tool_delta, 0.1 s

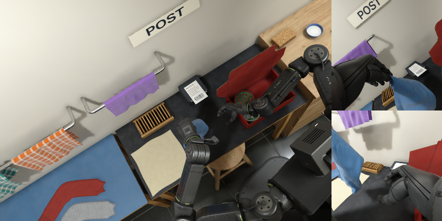R 11 1336 444, -58 69 -43, -60 -1 80, 41, tips 13 13 104, 18 66 105, 3 66 105, -11 67 102, -23 68 92. L -129 1173 374, -5 93 37, 43 36 -83, 0, tips 11 -38 105, 19 -44 106, 2 -41 106, -11 -38 102, -24 -40 92. Base. Camera 1502, -18 92 35, 98 19 0

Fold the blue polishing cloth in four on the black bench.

R494498505499506503499t500500500i500500500m500500500r500500500l500500500 L502494485498490507500t504474488i498518493m502507496r500499500l500500500 B500500500
